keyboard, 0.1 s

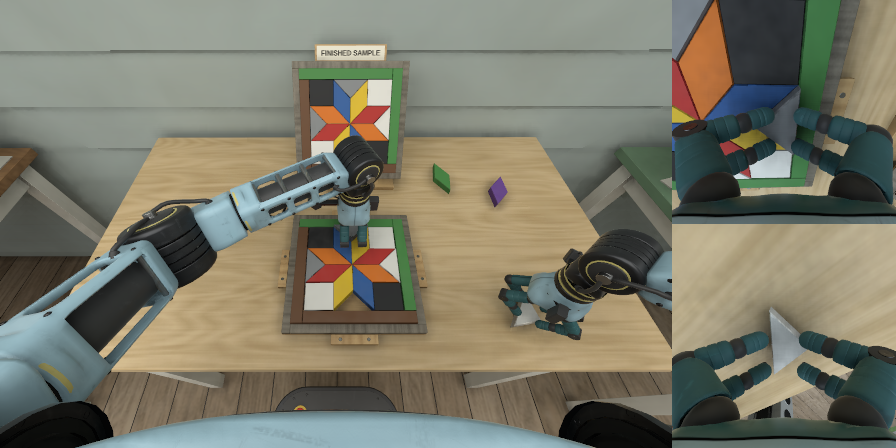R 374 551 171, 0 100 0, 82 0 -57, 26, tips 19 -21 109, 19 21 109, -19 21 109, -19 -21 109. L 34 543 358, -1 100 4, -2 -4 100, 16, tips 19 16 109, 19 -16 109, -19 -16 109, -19 15 109. Base. Head 0 55. Camera 567, 0 82 57, 100 0 0

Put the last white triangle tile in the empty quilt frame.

R> f2 x1 L> f1 x15
